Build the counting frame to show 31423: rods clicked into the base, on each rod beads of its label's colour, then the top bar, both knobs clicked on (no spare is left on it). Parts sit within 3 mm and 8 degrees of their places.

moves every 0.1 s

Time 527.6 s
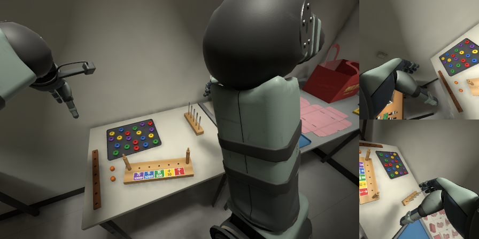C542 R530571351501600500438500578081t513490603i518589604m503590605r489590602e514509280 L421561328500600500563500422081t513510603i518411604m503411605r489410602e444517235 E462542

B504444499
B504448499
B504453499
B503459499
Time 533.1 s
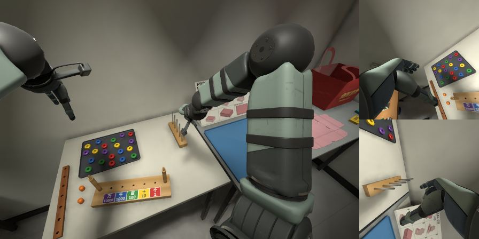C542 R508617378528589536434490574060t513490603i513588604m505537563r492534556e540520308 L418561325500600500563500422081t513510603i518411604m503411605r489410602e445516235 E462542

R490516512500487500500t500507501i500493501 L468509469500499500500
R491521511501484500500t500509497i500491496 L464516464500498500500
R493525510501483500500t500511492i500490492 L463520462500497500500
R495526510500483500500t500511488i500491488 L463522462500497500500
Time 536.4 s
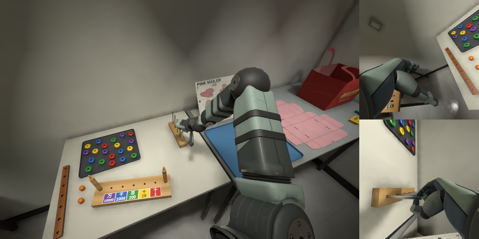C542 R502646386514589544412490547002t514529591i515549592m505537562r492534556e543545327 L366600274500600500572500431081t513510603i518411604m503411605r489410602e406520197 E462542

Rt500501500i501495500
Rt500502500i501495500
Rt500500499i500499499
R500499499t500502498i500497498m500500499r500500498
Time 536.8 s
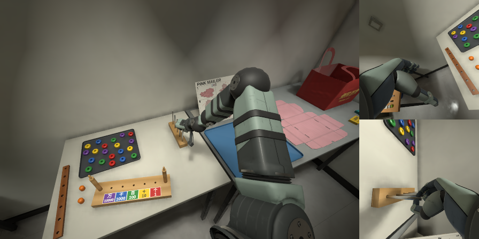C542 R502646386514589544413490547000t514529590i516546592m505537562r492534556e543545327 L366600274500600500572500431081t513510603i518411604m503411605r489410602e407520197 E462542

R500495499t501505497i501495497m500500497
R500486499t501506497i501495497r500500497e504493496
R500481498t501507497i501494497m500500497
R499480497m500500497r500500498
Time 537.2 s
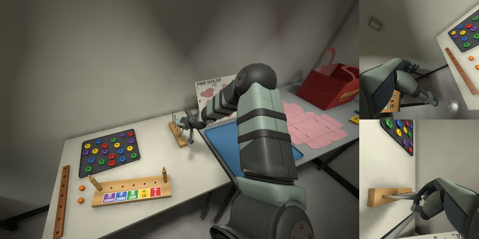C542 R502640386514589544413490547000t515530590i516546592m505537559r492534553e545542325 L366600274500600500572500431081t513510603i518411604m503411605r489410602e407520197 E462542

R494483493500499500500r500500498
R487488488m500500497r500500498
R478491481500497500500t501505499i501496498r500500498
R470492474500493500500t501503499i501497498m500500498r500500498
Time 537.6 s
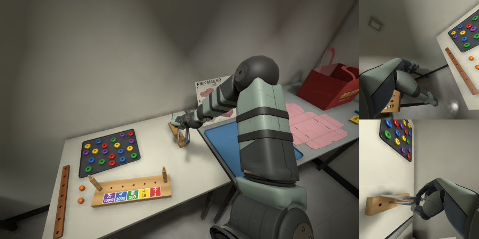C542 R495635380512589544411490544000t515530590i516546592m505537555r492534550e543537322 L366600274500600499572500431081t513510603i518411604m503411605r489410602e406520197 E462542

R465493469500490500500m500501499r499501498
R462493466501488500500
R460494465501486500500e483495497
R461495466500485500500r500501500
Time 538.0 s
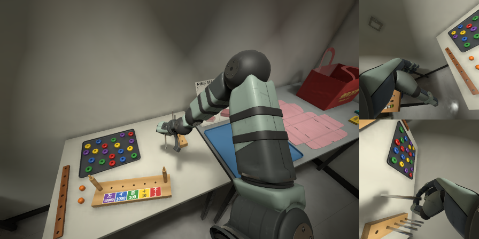C542 R478633366504588546404490527000t515530590i516546592m505538555r491535549e536533320 L366600274500600500572500431081t513510603i518411604m503411605r489410602e407520197 E462542

R461497466499483500500
R461497466500482500500t500504498i500496498
R461497465500482500500
R461497465500482500500r500500499
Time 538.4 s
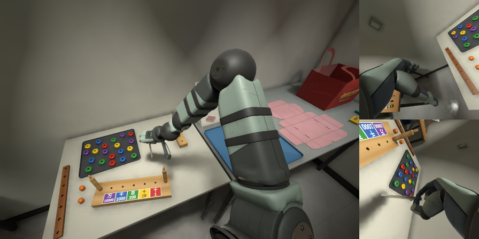C542 R461633351492589545400491501000t515530590i516546592m505538555r491535549e527532319 L366600274500600500572500431081t513510603i518411604m503411605r489410602e407520197 E462542

R461498466500483501500m500500499
R461498466500483501500
R462499466500483500500r500501499
R461499466500484500500m500500499
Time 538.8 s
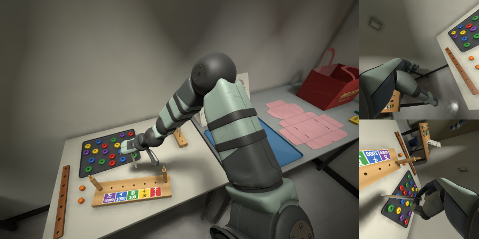C542 R444633337481589542403491476000t515530590i516546592m505538554r491536547e517533316 L366600274500600500572500431081t513510603i518411604m503411605r489410602e407520197 E462542

R461500466500486501500t500505498i501495498e474508495
R461501466500488501500e473509493
R464502469500491500500i501495497e473509491
R467503471500494500500
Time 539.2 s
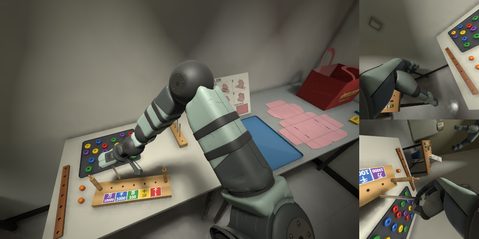C542 R427633323475589538409491461000t514530590i516545592m505538553r491536547e506536313 L366600274500600500572500431081t513510603i518411604m503411605r489410602e407520197 E462542

R474504477i501494497
R482506484t501506497
R490505490
hold
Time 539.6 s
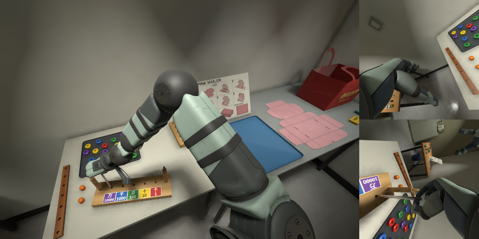C542 R420636316474589538409491460000t514530590i516545592m505538553r491536547e498538309 L366600274500600500572500431081t513510603i518411604m503411605r489410602e407520197 E462542

hold
hold
hold
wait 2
R502500501
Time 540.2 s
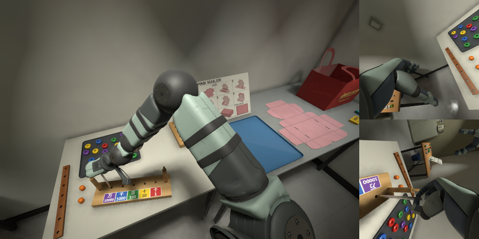C542 R420636316474589538409491460000t514530590i516545592m505538553r491536547e498539309 L366600274500600500572500431081t513510603i518411604m503411605r489410602e407520197 E462542

hold
hold
hold
R501503500
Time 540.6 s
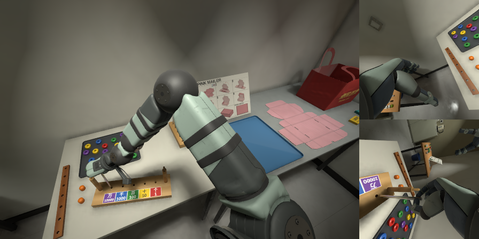C542 R420636317474589538409490460000t514530590i516545592m505538553r491536547e498539309 L366600274500600500572500431081t513510603i518411604m503411605r489410602e407520197 E462542

R501506500
R501507500
R501507500
R502507500
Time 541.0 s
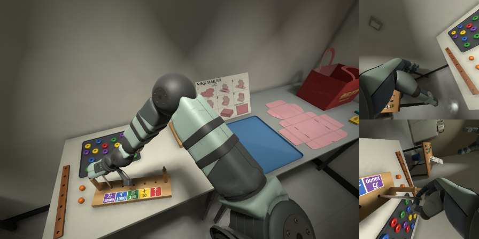C542 R420639317474589538409491459000t514530590i516545592m505538553r491536547e497541310 L366600274500600500572500431081t513510603i518411604m503411605r489410602e407520197 E462542

R502506500
R502505500
R501503500
R501501500
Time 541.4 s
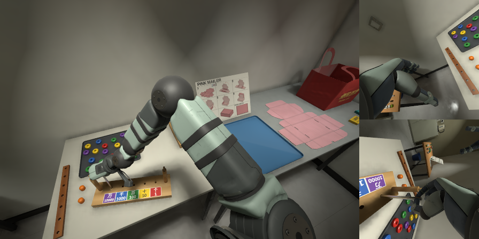C542 R420642317474589538409491459000t514530590i516545592m505538553r491536547e496543311 L366600274500600500572500431081t513510603i518411604m503411605r489410602e407520197 E462542

hold
hold
R502504499
R503509498
R502511499
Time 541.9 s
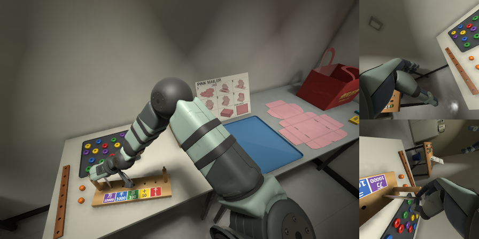C542 R420644317474589538409490460000t514530590i516545592m505538553r491536547e495544311 L366600274500600500572500431081t513510603i518411604m503411605r489410602e407520197 E462542

R501510499
R501509500
R503512500i501493496
R503515500t502507498
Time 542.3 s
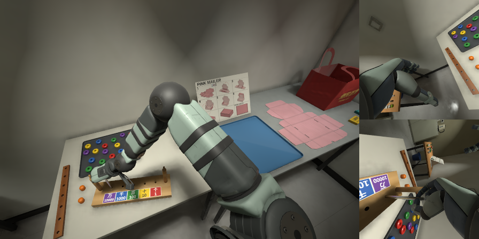C542 R420647317473588538409490460000t513530589i516546592m505538553r491536547e494548312 L366600274500600500572500431081t513510603i518411604m503411605r489410602e407520198 E462542

R502515500i502492495
R503513500t502507497
R503512500t502508497i501493496
R503508500
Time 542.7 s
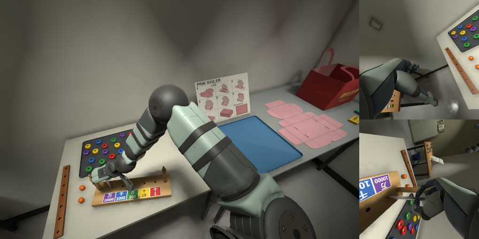C542 R419648317472588539409489460000t513529590i517545591m505539551r491536547e493549313 L366600274500600500572500431081t513510603i518411604m503411605r489410602e406520199 E462542

R503505501
R503504501
hold
hold
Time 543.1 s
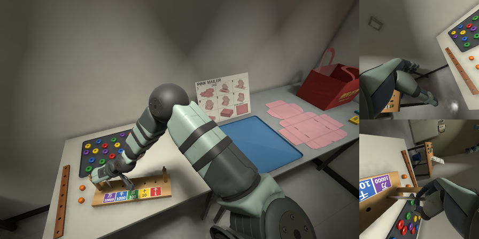C542 R420648317473588538409490459000t513529590i516545592m505538551r491536547e494548312 L366600274500600500572500431081t513510603i518411604m503411605r489410602e407520198 E462542

R503501500t502507498i501494497
R503498500t502506498i501495497
R502497501t502505498
Rt501504498i501496497
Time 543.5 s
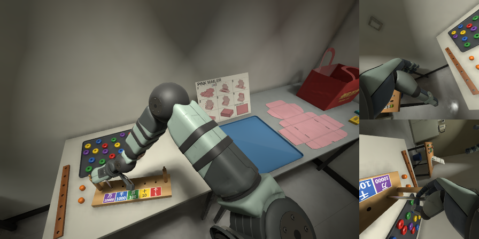C542 R420647316474589538409491459000t514530590i516545592m505538552r491536547e494547312 L366600274500600500572500431081t513510603i518411604m503411605r489410602e407520197 E462542

Rm500500501
Rt501503499m500500502r500499501
R502496499t500502499i500497498m500500501
R501486499t500501500i500499500r500500501
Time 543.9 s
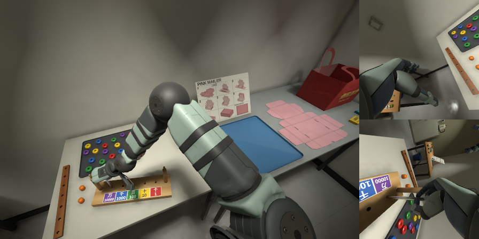C542 R421646316474589538409491460000t514530590i515546592m505538554r491535548e494547312 L366600274500600500572500431081t513510603i518411604m503411605r489410602e407520197 E462542

R502475501t500499500i501500500m500500499r500501499
R508474507i500501500
R517480514t500499500i500502500
R526487524500504500500t500495500i499506500m500499504r500499504e524490511
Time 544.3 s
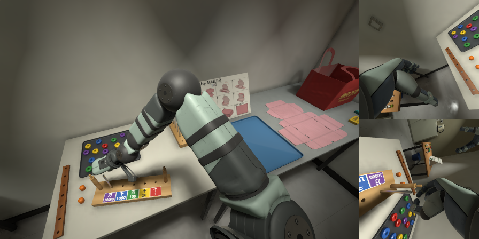C542 R425637321474588539409491460001t514529590i516547592m505538553r491536547e500539311 L366600274500600500572500431081t513510603i518411604m503411605r489410602e407520197 E462542

R534491532499508500500t500493501i499508499m500499506r500497505
R537493535499511500500t500495500m500499506r500498506
R538494535500512500500t500499500m500500505r500499504
R538495536500514500500r500500503
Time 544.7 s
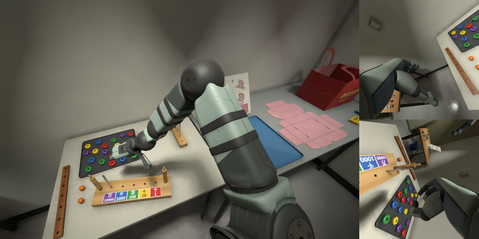C542 R440634336481589542403490476009t514524591i515555591m505536561r491534554e512536316 L366600274500600500572500431081t513510603i518411604m503411605r489410602e407520197 E462542

R537496536500515500500m500500502
R537497536500516500500
R537498536500517499500
R537498536500517499500
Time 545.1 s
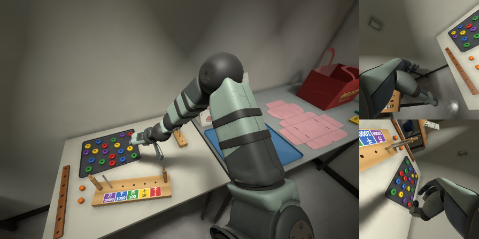C542 R456633353492589545400491500009t514524591i515555591m505536562r491534555e521534318 L366600274500600500572500431081t513510603i518411604m503411605r489410602e407520197 E462542

R537498536501517500500e520501505
R536499535500517500500e519503506
R537499536500517500500
R537499537500516500500
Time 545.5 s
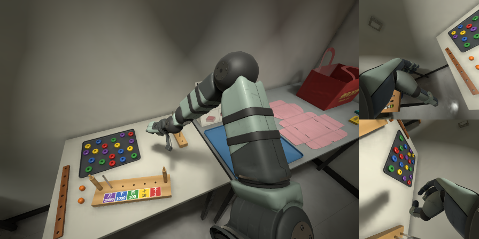C542 R472633369503589546404490525009t514524591i515555591m505536562r491534555e530534320 L366600274500600500572500431081t513510603i518411604m503411605r489410602e407520197 E462542

R537500536500515500500
R537501536500513499500
R537501536501512499500
R537503535501510500500
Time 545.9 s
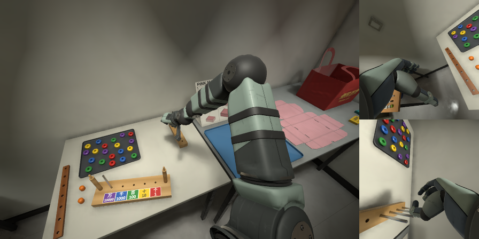C542 R488633385512589545410491543009t514524591i515555591m505536562r491534555e536536322 L366600274500600500572500431081t513510603i518411604m503411605r489410602e407520197 E462542

R536505534500507500500
R530507529500504500500
R522508520
R512505510
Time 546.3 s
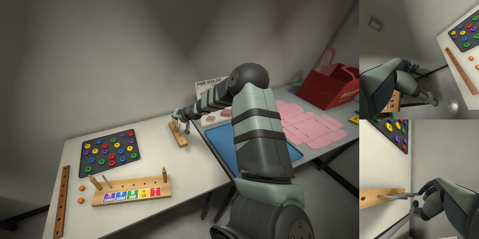C542 R499636396514589544412491547009t514524591i515555591m505536562r491534555e541542325 L366600274500600500572500431081t513510603i518411604m503411605r489410602e406520197 E462542

hold
hold
hold
hold
hold
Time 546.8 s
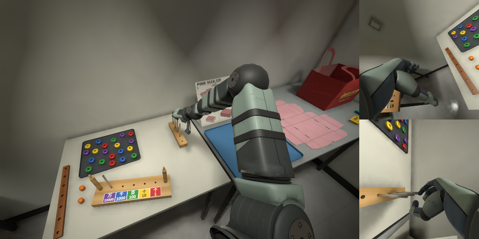C542 R499636396514589544412490547009t514524591i515555591m505536562r491534555e541543326 L366600274500600500572500431081t513510603i518411604m503411605r489410602e407520197 E462542

hold
R499499498
hold
hold
hold
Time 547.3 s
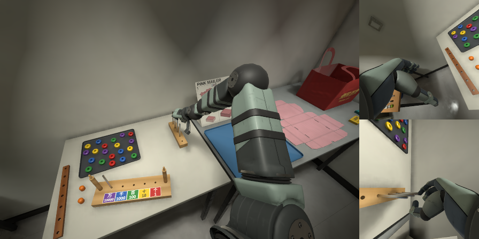C542 R499636396514589544412490547009t514524591i515555591m505536562r491534555e541542326 L366600274500600500572500431081t513510603i518411604m503411605r489410602e407520197 E462542

R500508499e500509504
R500517498
R500521498
R500518499t501501500i500498500
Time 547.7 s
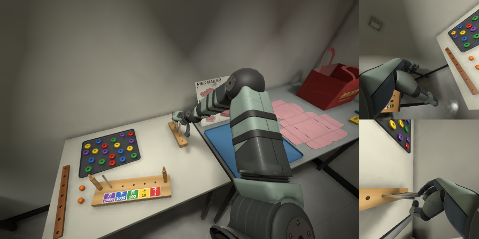C542 R498642396514589544412490547009t514524591i515555591m505536562r491534555e540547328 L366600274500600500572500431081t513510603i518411604m503411605r489410602e407520197 E462542

R500512499t500504500i500495500
R501505499t500504500
Ri500495500
Rt500502500i500495500
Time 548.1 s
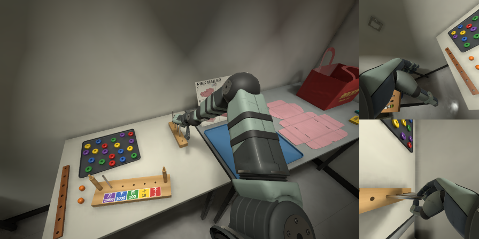C542 R498646396514589544412490547003t514528591i515550592m505536562r491534555e540549329 L366600274500600500572500431081t513510603i518411604m503411605r489410602e407520197 E462542

Ri500495500
Rt500503500i500495500
R500498499t500500499i500499499
R500490498t501502498i501497498m500500499r500500499
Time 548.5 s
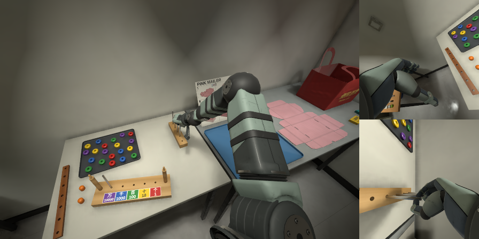C542 R498645396514589544412490547000t514529591i515546592m506536562r491534555e540549329 L366600274500600500572500431081t513510603i518411604m503411605r489410602e407520197 E462542

R500482498t501505497i501495497m500500497r500500497
R499480497t501506497i501495497
R497482495t501507497i501494497m500500497r500500498
R490486488500499500500m500500497r500500498
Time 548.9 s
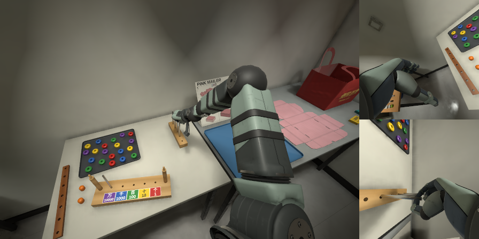C542 R497638395514589544412490547000t515529590i516545591m506536558r491534552e541544326 L366600274500600500572500431081t513510603i518411604m503411605r489410602e407520197 E462542

R483489480500498500500r500500498
R476492471500496500500m500500497r500500498
R469493464500493500500r500501498e489489494
R466494460500490500500
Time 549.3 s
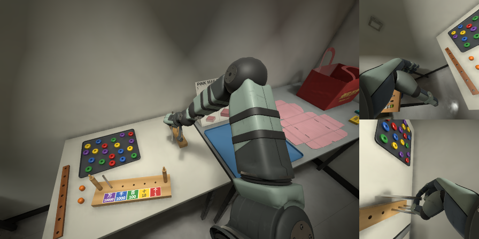C542 R486635382510589545409490540000t515530590i516545591m506536555r491535549e537538323 L366600274500600500572500431081t513510603i518411604m503411605r489410602e407520197 E462542

R466496458500489500500i501494496m500501498r500501498
R465497457500488500500
R465497458500487500500
R465498458500486500500m500501499r500501499
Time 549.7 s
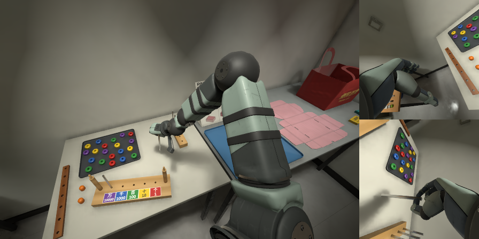C542 R471634364502589546403491522000t515529590i516545591m506537553r491535548e530534320 L366600274500600500572500431081t513510603i518411604m503411605r489410602e407520197 E462542

R466499458500486500500
R466500458500486500500
R466499459500486501500e481501496
R465500458500486501500e479502495
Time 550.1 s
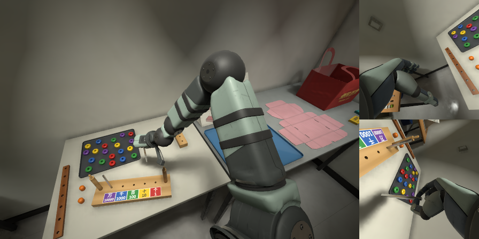C542 R456634346492589546400490502000t515529590i516545591m506538553r491536547e522533318 L366600274500600500572500431081t513510603i518411604m503411605r489410602e407520197 E462542

R466501459500488500500e475502493
R466502459500489500500
R466502460500491500500
R468504463499493500500
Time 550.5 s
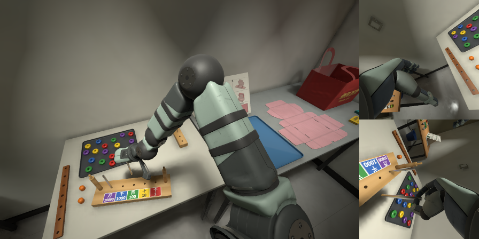C542 R440635328486589544401491487000t515529590i516545591m506538553r491536547e510533313 L366600274500600500572500431081t513510603i518411604m503411605r489410602e407520197 E462542

R473505466499496500500
R481506476500498501500
R488506485
R495504493
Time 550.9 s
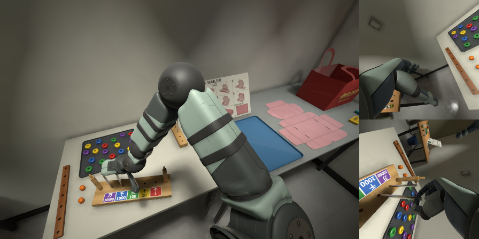C542 R433638319484589543402490484000t515529590i516545591m506538553r491536547e501535309 L366600274500600500572500431081t513510603i518411604m503411605r489410602e407520197 E462542

R499501497
hold
hold
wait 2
R502500501
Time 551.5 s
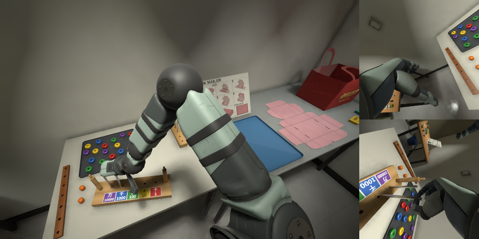C542 R432639319484589543402490484000t515529590i516545591m506538553r491536547e500536309 L366600274500600500572500431081t513510603i518411604m503411605r489410602e407520197 E462542

R503500501
hold
hold
hold
R503502500
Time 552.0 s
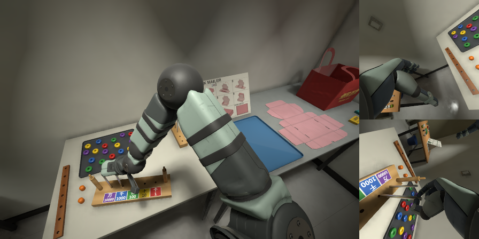C542 R433639319484589543402490484000t515529590i516545591m506538553r491536547e500536309 L366600274500600500572500431081t513510603i518411604m503411605r489410602e407520197 E462542

R504505501
R504504501
hold
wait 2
R501500499
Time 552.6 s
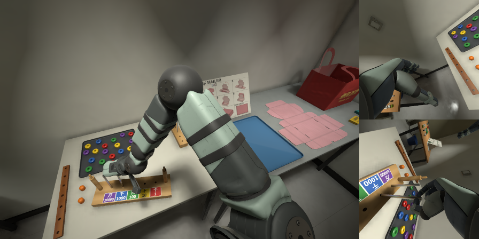C542 R434640320484589543402490484000t515529590i516545591m506538553r491536547e500537310 L366600274500600500572500431081t513510603i518411604m503411605r489410602e407520197 E462542

R501502499
R501503500
R501503500
hold
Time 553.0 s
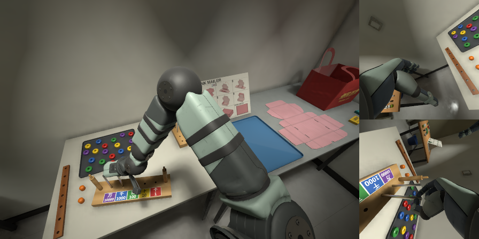C542 R434642320484589543402490484000t515529590i516545591m506538553r491536547e499538310 L366600274500600500572500431081t513510603i518411604m503411605r489410602e407520197 E462542

hold
hold
R500503499
R498508498
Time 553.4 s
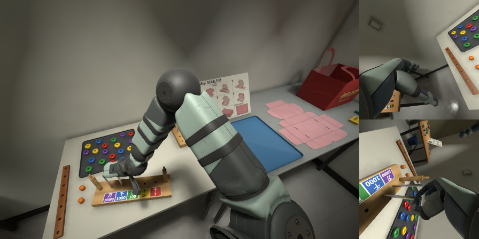C542 R433643319484589543402490484000t515529590i516545591m506538553r491536547e499539310 L366600274500600500572500431081t513510603i518411604m503411605r489410602e407520197 E462542

R499510498
R500510499
R501510499
R502511499i502493496
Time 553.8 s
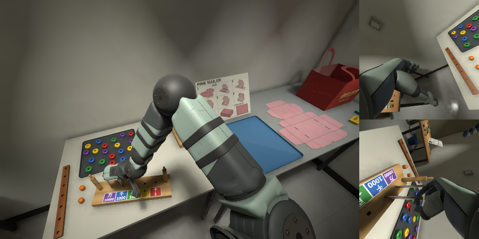C542 R432646319483589543402490484000t514530589i516546591m506538553r491536547e497542311 L366600274500600500572500431081t513510603i518411604m503411605r489410602e407520198 E462542

R503514500500500499500t501506498
R502515500
hold
R503511499
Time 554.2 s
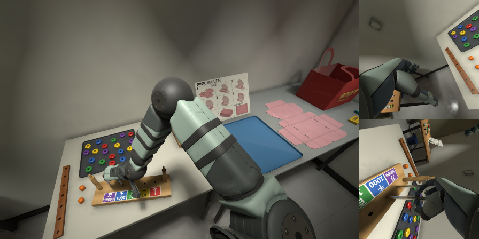C542 R431648320483588544402489484000t513529589i519545591m506539551r491536547e495544312 L366600274500600500572500431081t513510603i518411604m503411605r489410602e406520198 E462542

R503508499
R503505499
R503504499
hold
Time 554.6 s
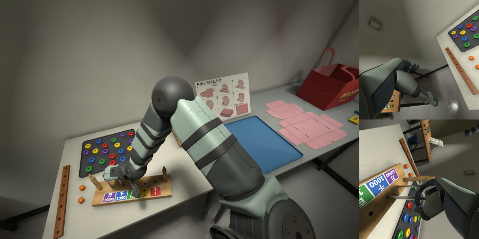C542 R432648319484589543402490484000t514529590i519545591m506539551r491536547e496543311 L366600274500600500572500431081t513510603i518411604m503411605r489410602e407520198 E462542

hold
R503500499t502506498i498495498
R503497499t502505498i498496498
R502497499t501504499
Rt501502500i500496498m500499501
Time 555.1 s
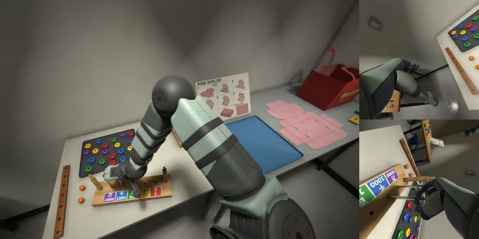C542 R433647319485589543402491484000t514530590i516546592m506538552r491536547e497542311 L366600274500600500572500431081t513510603i518411604m503411605r489410602e407520197 E462542

Rm500499502r500500501
Rr500499501
R501496500i500497498
R501485500t500501499i500499499m500500499r500500499
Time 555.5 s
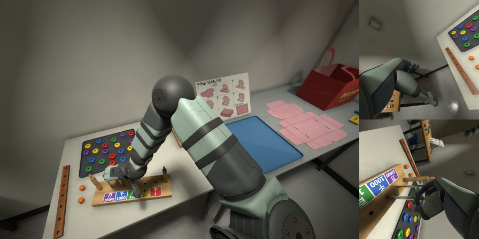C542 R433647319485589543402491484000t514529591i516546592m506537554r491535548e497542311 L366600274500600500572500431081t513510603i518411604m503411605r489410602e407520197 E462542

R502474501t500500499i500501500
R509474510t499499500
R517480520500502500500t500498500i500503500m500500501r500500501e524488508
R525487531500505500500t500495501i499507500m500499505r500499504
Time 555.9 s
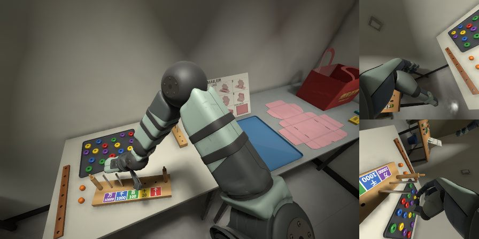C542 R436637323485589544402491485001t514529590i516547592m506537553r491536547e504535311 L366600274500600500572500431081t513510603i518411604m503411605r489410602e407520198 E462542

R530491540500507500500t500494501i498508500m500499506r500498505
R532494543500509500500t500496500m500499506r500498505
R533494544500510500500t500499500m500500504r500499504
R533495543500511500500r500500503
